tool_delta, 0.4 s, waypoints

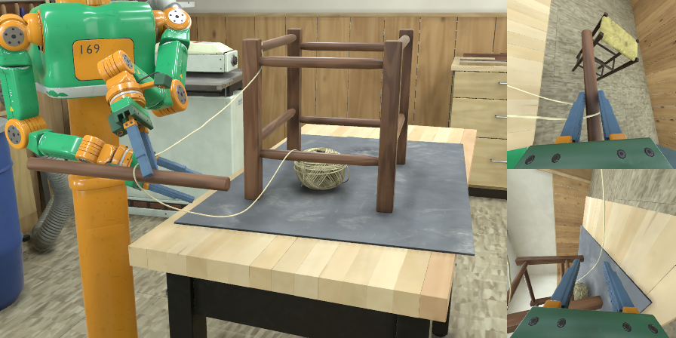R -135 392 1195, 94 33 -10, -33 94 3, 44. L -184 301 999, 34 74 -58, -27 -51 -82, 24. Camera 499, 0 28 96, 100 1 0

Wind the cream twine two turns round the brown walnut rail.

R500508503 L499500500500500500476
